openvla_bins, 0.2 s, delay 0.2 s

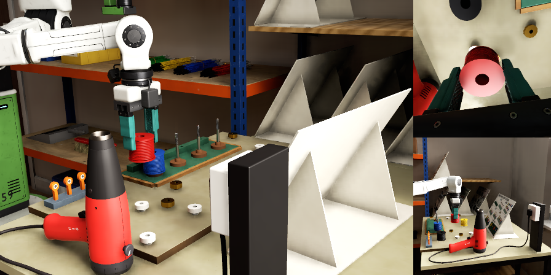R -141 6 1117, 3 96 28, 61 -24 75, 57. Base. Camera 484, -3 -96 -28

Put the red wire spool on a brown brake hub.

136 118 161 128 128 128 129 128 128 128
